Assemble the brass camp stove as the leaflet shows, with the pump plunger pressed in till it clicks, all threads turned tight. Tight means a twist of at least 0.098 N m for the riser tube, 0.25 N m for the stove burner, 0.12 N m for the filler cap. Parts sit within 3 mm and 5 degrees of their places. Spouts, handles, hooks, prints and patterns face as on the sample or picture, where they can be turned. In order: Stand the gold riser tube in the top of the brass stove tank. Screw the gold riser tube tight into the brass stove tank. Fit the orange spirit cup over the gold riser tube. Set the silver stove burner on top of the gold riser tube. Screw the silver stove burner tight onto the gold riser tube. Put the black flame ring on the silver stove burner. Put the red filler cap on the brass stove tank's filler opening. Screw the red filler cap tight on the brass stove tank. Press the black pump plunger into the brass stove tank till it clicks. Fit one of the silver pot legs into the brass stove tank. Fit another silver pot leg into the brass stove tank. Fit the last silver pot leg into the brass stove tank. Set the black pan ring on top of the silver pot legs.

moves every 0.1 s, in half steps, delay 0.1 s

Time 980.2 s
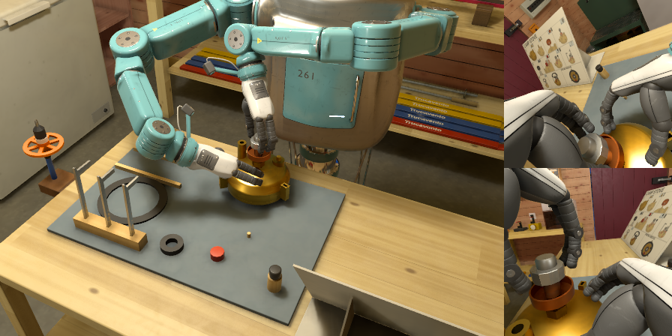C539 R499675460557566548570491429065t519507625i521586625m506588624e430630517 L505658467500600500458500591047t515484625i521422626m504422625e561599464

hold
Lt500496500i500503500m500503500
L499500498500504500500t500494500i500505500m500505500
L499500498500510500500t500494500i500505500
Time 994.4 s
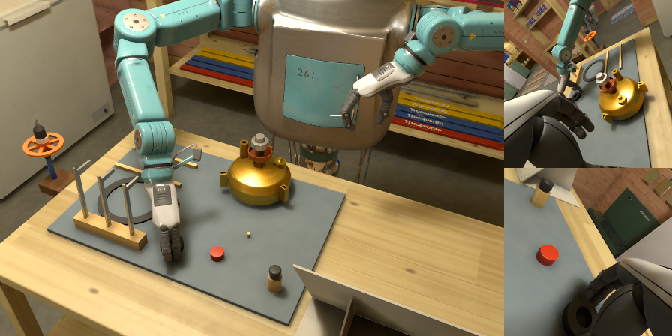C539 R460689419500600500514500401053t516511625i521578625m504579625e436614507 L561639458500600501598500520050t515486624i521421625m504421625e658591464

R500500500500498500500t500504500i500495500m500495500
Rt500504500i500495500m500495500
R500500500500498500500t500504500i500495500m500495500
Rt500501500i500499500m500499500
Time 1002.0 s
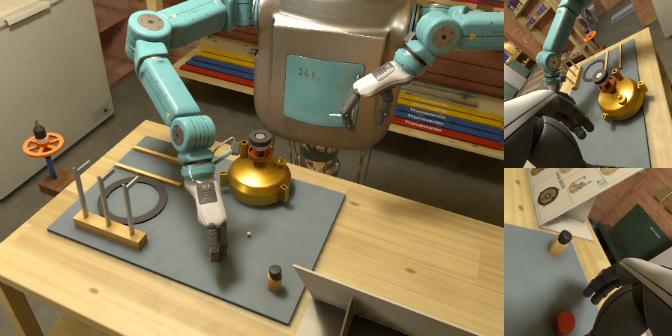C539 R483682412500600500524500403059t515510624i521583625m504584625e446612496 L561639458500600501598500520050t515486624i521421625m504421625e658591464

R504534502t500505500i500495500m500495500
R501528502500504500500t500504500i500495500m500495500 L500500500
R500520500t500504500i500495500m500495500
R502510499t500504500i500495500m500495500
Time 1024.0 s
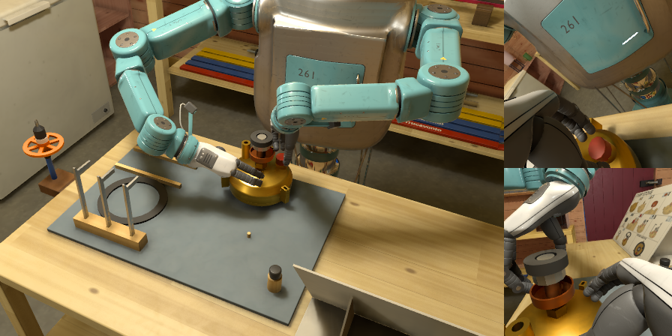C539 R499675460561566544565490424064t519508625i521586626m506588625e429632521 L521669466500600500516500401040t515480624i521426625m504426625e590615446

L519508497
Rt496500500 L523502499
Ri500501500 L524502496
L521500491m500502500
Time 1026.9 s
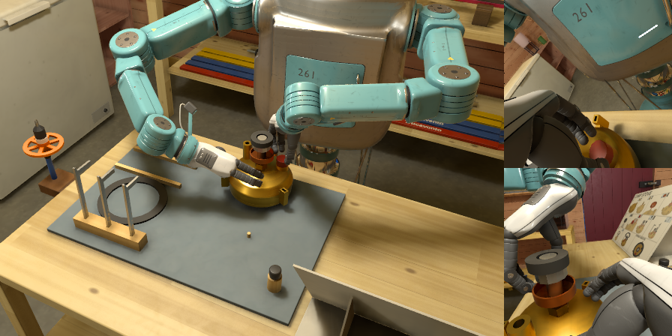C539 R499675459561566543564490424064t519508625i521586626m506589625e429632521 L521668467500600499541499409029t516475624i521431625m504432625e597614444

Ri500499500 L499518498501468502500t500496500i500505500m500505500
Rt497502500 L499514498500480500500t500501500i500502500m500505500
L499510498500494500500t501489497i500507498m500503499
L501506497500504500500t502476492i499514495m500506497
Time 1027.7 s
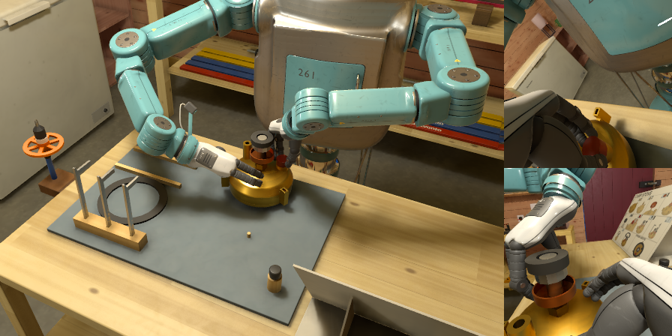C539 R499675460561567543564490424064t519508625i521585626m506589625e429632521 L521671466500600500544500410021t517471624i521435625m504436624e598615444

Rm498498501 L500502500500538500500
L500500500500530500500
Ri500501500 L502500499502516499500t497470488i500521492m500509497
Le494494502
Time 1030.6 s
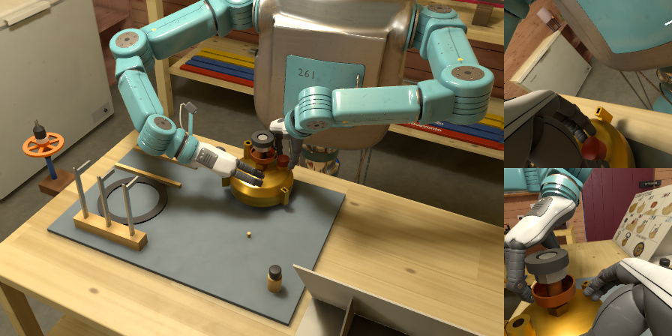C539 R499675460561566543564490424065t519508625i521586626m506589625e429632521 L521671467500600500555500416036t515479624i521428626m504427625e601614444

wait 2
L500502500500502500500t500495500i500506500m500505500
L500502500500504500500
L499500498500502500500i500506500m500505500
Lt500496500i500506500m500505500
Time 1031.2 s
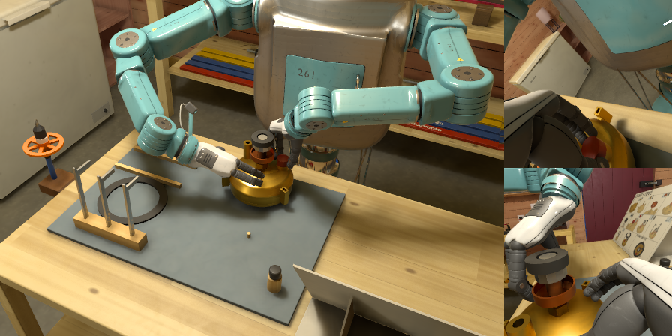C539 R499675460561566543564490424065t519508625i521586626m506589625e429632521 L521671467500600500553500415026t516474624i521434626m504432625e601614444

Lt500496500i500501500m500505500
Lt499501500m500502500
L499502498500504500500t500489497i499509497m500503498
L499502498500510500500t502477492i499518494m500507497
L499500498501522502500t502477492
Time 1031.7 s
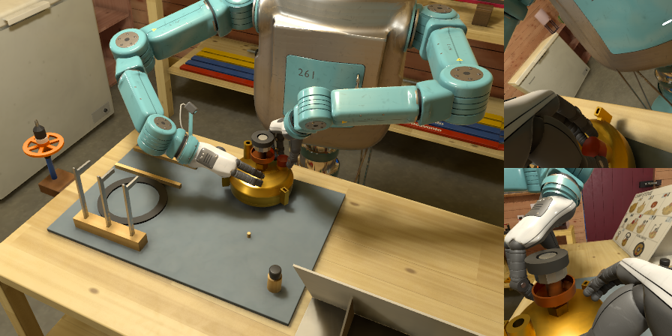C539 R499675460561566543564490424065t519508625i521586626m506589625e429632521 L521671467500600500549500413021t516472624i521436625m504435625e600615444

L499498498501532502500t502477493m500507498
L499498498500536500500t501477492i499517494m501507497
L500498500499536498500t500474491i499519493m501508497
L500498500499524498500t498471489i499521492m501508497
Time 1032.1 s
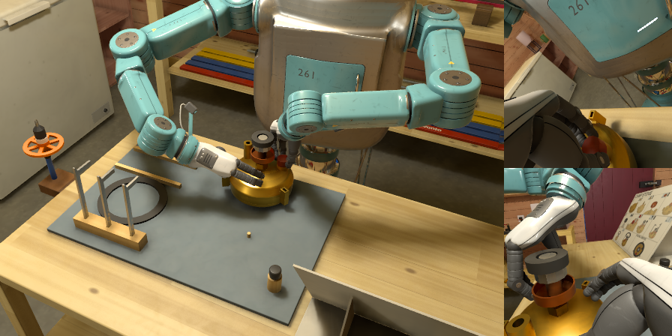C539 R499675460561566543564490424065t519508625i521586626m506589625e429632521 L521671467500600500527500404019t521471624i521436625m504437624e595617445

Lt497469487i499523491
L502498499500502500500
Lt495470487i498522491
hold
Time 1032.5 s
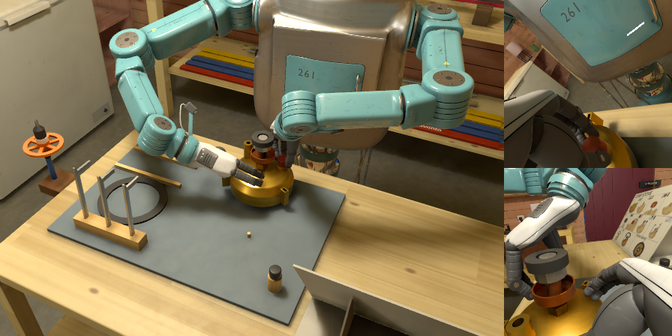C539 R499675460561566543564490424065t519508625i521586626m506589625e429632521 L521671466500600500525500403019t521470624i522437625m504437625e594617445

L502498499500512500500e489492502
L500498500500530500500
L500496500499534498500
Lt493471488i500523491m501508497
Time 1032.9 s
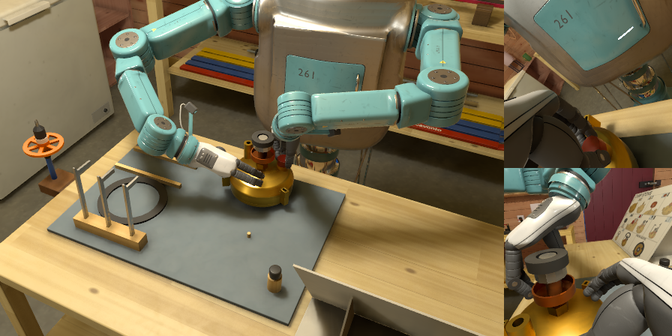C539 R499675460561566543564490424065t519508625i521586626m506589625e429632521 L521671466500600500509500400018t523470624i519436625m504438624e589617446

hold
Lt490471487
L500496500500502500500
Lt496478492i502519493m501505497
L500496500500506500500t497492498i501506498m500502499
Lt500501500i500499500m500499500
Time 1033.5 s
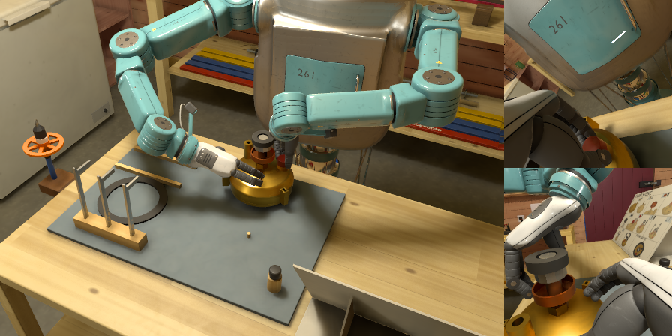C539 R499675460561566543564490424065t519508625i521586626m506589625e429632521 L521671467500600501507501400020t523471624i519436625m504438624e589617446

Lt499501500i499499500m500498500
Lt499501500i499498500m500498500
L501490497498500501500t499501500i499498500m500498500
L501478497500496500500t498505500i500495500m500494500
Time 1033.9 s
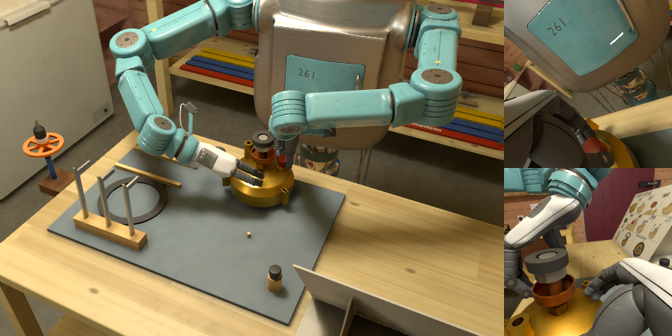C539 R499675460561566543564490424065t519508625i521586626m506589625e429632521 L521670467500600500506500400025t523474624i517433625m504435625e589617446

L507466496500492500500t494511500i501488500m500487500
L513460491500486500500t494513500i503487500m501485500
L528456481500468500500t495509500i503492500m501490501e556468487
L539454472500452500500t497504500m500496500e584466486
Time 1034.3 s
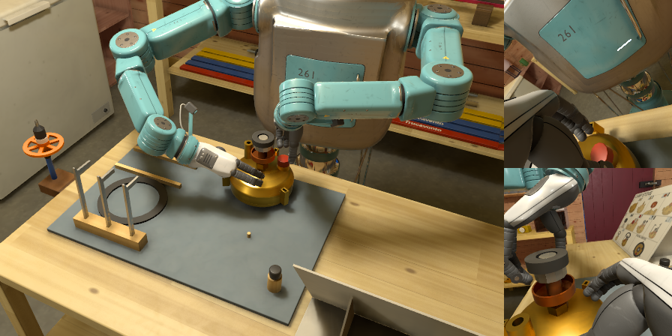C539 R499675460561566543564490424065t519508625i521586626m506589625e429632521 L524662465500600500519500402050t517485624i520420625m504421625e595612445

L539458465500442500500e589470490
L529466460501436502500e583476496
L515478454501434502500t499500500e572478501
L506488451501434502500e557482503
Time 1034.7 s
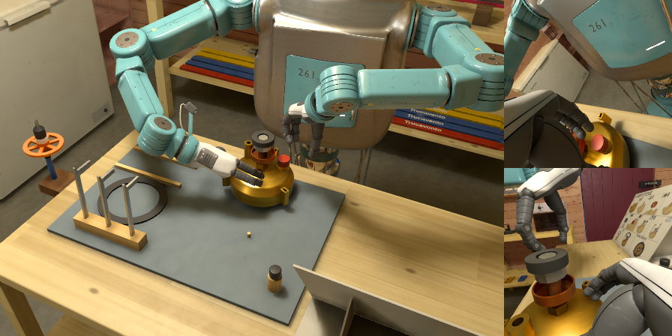C539 R499675460561566543564490424065t519508625i521586626m506589625e429632521 L531655457499600499560500420051t516486624i521420625m504420625e613606443

L497496447500434500500e544482505
L489502443500434500500e529482505
L482506435498434501500e518480505
L476510430498434501500e505480504
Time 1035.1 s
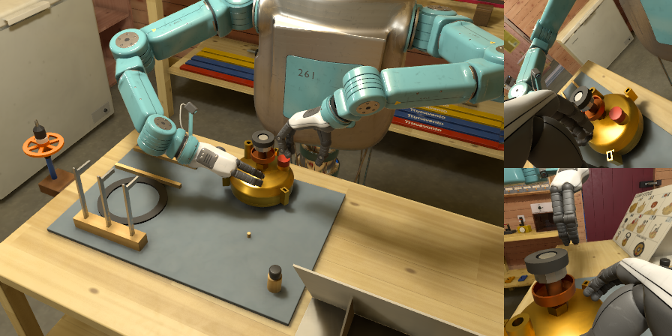C539 R499675460561566543564490424065t519508625i521586626m506589625e429633521 L529655445499600499590500457051t515486624i521420625m504420625e619602444

L472512425498434501500e491474504
L468516418498434501500
L465516410498434501500
L463520407498436501500
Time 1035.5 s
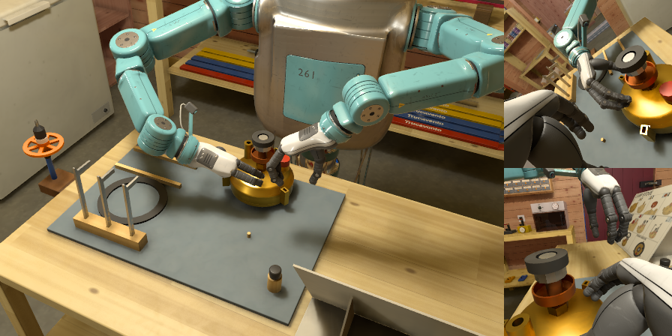C539 R499675460561566543564490424065t519508625i521586626m506589625e429632521 L522658428499600498600501504051t515486624i521420625m504420625e615598445

L464520401497440499500e440484503
L466524400497444499500e431490504
L470530403497448499500
L474536405497454499500
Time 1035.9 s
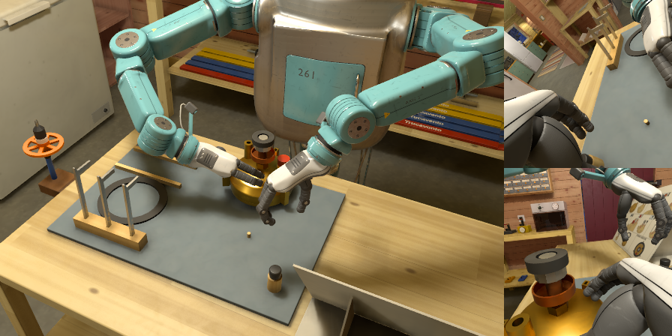C539 R499675460561566543564490424065t519508625i521586626m506589625e429633521 L516662407501600497590501544051t515486624i521420625m504420625e602597445

L481538417498464501500
L487540432500474500500
L492534455499484498500
L495524474
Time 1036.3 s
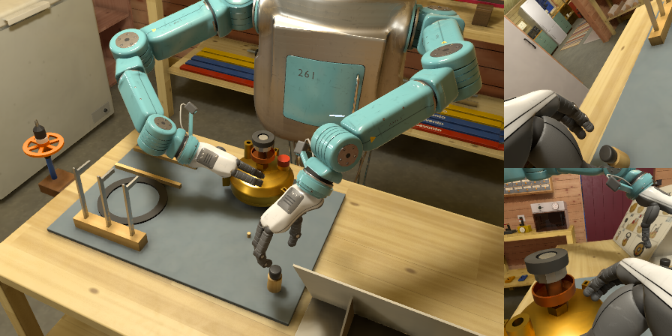C539 R499675460561566543564490424065t519508625i521586626m506589625e429633521 L513670393501600497579501562051t515486624i521420625m504420625e591605446

L497512488497498499500
L499506496
hold
hold
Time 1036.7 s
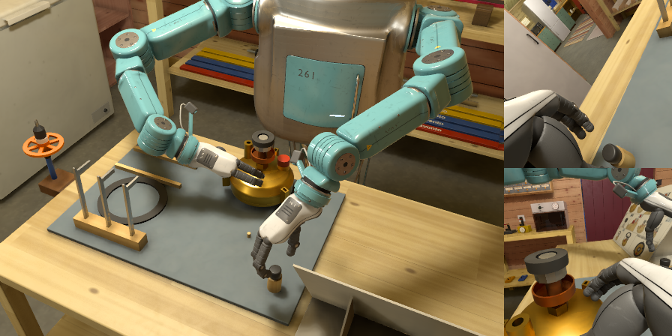C539 R499675460561566543564490424065t519508625i521586626m506589625e429633521 L513671392501600496578501562051t515486624i521420625m504420625e590607446

hold
L495512503503500501500t500495500i501505500m500504500
L494524506
L494534506503500501500t500495500i500505500m500504500
L497534502t500496500i500505500m500504501
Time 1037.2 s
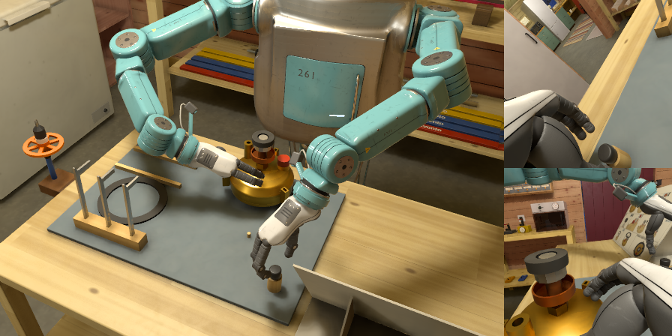C539 R499675460561566543564490424065t519508625i521586626m506589625e429633521 L512675393501600498578501562043t516482624i521425625m504424625e590609446

L498530501t500496500i500505500m500504501
L499520498500504500500t500496500i500505500m500505500
L499512498500502500500t499496500i500505500m500506500e494502502
L499504498500498500500t499496500i500505500m500506500
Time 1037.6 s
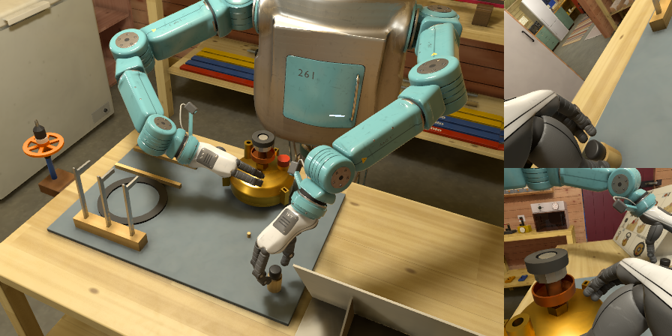C539 R499675460561566543564490424065t519508625i521586626m506589625e429633521 L512680393501600498579500561033t516478624i521431625m504429625e589612446

L499498498500498500500t500496500i500505500m500505500
L500502500500502500500t500495500i500506500m500506500
L500502500500500500500t500495500i500506500m500506500
Lt500495500i500506500m500506500
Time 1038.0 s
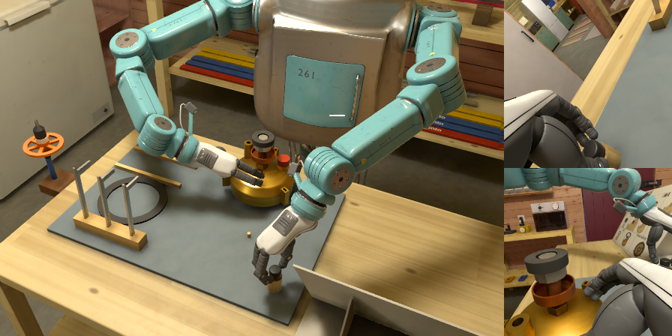C539 R499675460561566543564490424065t519508625i521586626m506589625e429633521 L512680393501600498579501562021t515473625i521438626m504437626e589611446

L499500498500498500500t500495500i500506500m500506500
Lt500497499i500502499m500502499
Lt501490497i499506498m501503498
Lt501484495i499509496m501505497
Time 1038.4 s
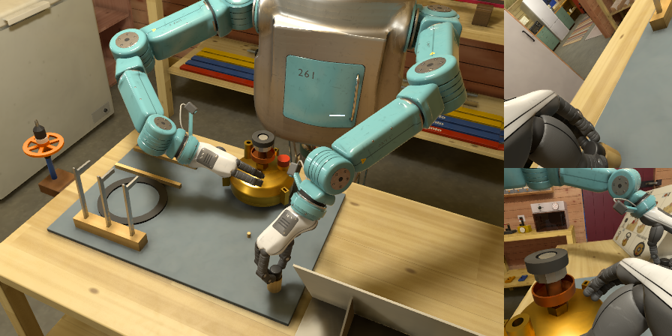C539 R499675460561566543564490424065t519508625i521586626m506589625e429633521 L512679393501600498578501562018t515472625i521440626m504439626e588611446

Lt501482494i499510496
L500496500i500511496m500507497
L500486500t501488497i500508498m500506498
L499470498
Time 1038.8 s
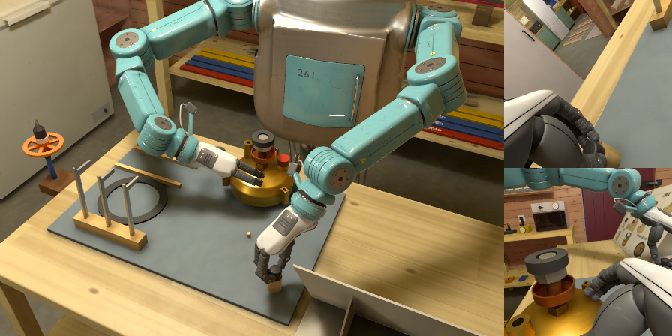C539 R499675460561566543564490424065t519508625i521586626m506589625e429633521 L512679393501600498578501562015t515470624i521441625m504439626e589610446

L499452498
L496444505
L489448517502502499500
L479448533502504499500
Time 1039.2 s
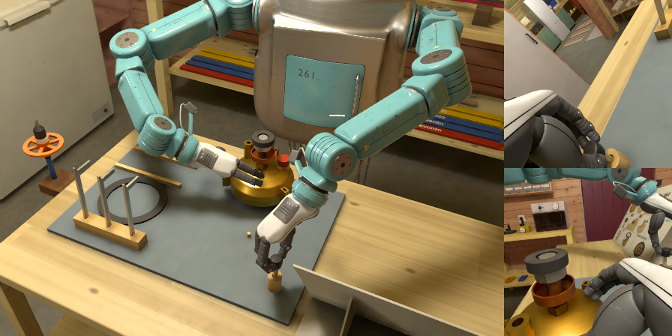C539 R499675460561566543564490424065t519508625i521586626m506589625e429633521 L511668395501600498579500562016t515471624i522441626m504439626e590604446

L469442551503506501500e498448511
L467438567501508502500
L468438576500508500500
L471442581502506499500t501487496
